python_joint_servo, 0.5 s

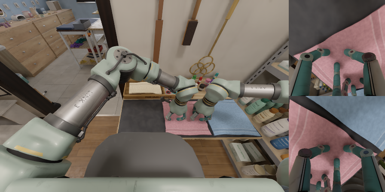R joints 103 61 -123 123 -121 81 38, 390 -315 18, 0 0 -100, -100 -1 0, 39, tips 0 -29 145, 24 14 145, -23 13 145. L joints 99 -18 -115 81 -98 75 73, 393 -179 19, 0 0 -100, 100 0 0, 41, tips 0 29 146, 25 -14 145, -24 -14 146. Torso joints 269. Base. Head 0 49. Camera 103 -3 541, 66 0 -75, 0 -100 0
right.servo_j([1.795, 1.065, -2.146, 2.151, -2.106, 1.419, 0.670])
right.gripper.move(0.039)
right.move_thumb(0.000, -0.029, 0.145)
right.move_index(0.024, 0.014, 0.145)
right.move_middle(-0.023, 0.013, 0.145)
left.servo_j([1.725, -0.313, -2.015, 1.417, -1.702, 1.311, 1.279])
left.gripper.move(0.041)
left.move_thumb(0.000, 0.029, 0.146)
left.move_index(0.025, -0.014, 0.145)
left.move_middle(-0.024, -0.014, 0.146)
torso.move(0.269)
base.move(0.000, 0.000, 0.000)
head.move(0.000, 0.849)

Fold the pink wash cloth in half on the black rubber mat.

right.servo_j([1.794, 1.071, -2.148, 2.161, -2.111, 1.421, 0.674])
right.gripper.move(0.022)
right.move_thumb(0.000, -0.023, 0.143)
right.move_index(0.002, -0.001, 0.135)
right.move_middle(-0.002, 0.000, 0.135)
left.servo_j([1.725, -0.315, -2.014, 1.430, -1.706, 1.309, 1.294])
left.gripper.move(0.023)
left.move_thumb(0.000, 0.032, 0.147)
left.move_index(0.020, -0.011, 0.147)
left.move_middle(-0.020, -0.011, 0.147)
